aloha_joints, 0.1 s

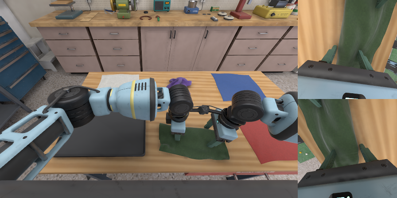R joints 92 65 -85 127 79 -78 -17, 376 -256 887, 0 13 -99, 98 -19 -2, 74. L joints 97 -2 -89 89 75 -82 -10, 400 -126 886, 0 -15 -99, -98 18 -2, 64. Torso joints 446. Base. Head 0 49. Camera 169 0 1357, 66 0 -75, 0 -100 0
[1.691, -0.027, -1.562, 1.546, 1.313, -1.426, -0.181, 0.58, 1.605, 1.137, -1.480, 2.225, 1.376, -1.361, -0.290, 0.67, 0.446, 0.000, 0.000, 0.000, -0.001, 0.849]

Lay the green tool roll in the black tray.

[1.685, -0.027, -1.566, 1.543, 1.306, -1.421, -0.183, 0.58, 1.597, 1.136, -1.484, 2.221, 1.367, -1.353, -0.292, 0.67, 0.446, 0.000, 0.000, 0.000, -0.001, 0.849]
